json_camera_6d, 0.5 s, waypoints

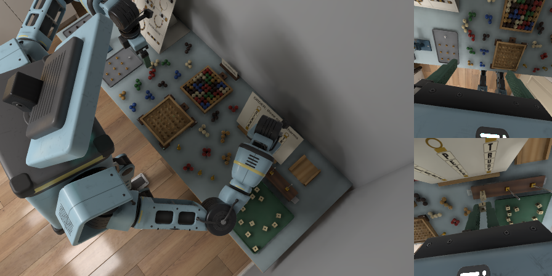R 196 40 1214, 3 33 94, 72 65 -25, 15. L -245 -309 1195, 3 33 94, 57 77 -29, 110. Base. Camera 1310, -3 -33 -94
{"right": {"position": [0.196, 0.040, 1.214], "rotation": [0.697, -0.684, 0.216, 0.716, 0.651, -0.253], "gripper": 0.015}, "left": {"position": [-0.245, -0.309, 1.195], "rotation": [0.818, -0.551, 0.166, 0.575, 0.767, -0.286], "gripper": 0.110}, "base": [0.000, 0.000, 0.000]}

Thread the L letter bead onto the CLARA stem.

{"right": {"position": [0.197, 0.054, 1.252], "rotation": [0.702, -0.680, 0.214, 0.712, 0.655, -0.254], "gripper": 0.000}, "left": {"position": [-0.245, -0.309, 1.194], "rotation": [0.818, -0.552, 0.166, 0.575, 0.767, -0.286], "gripper": 0.110}, "base": [0.000, 0.000, 0.000]}
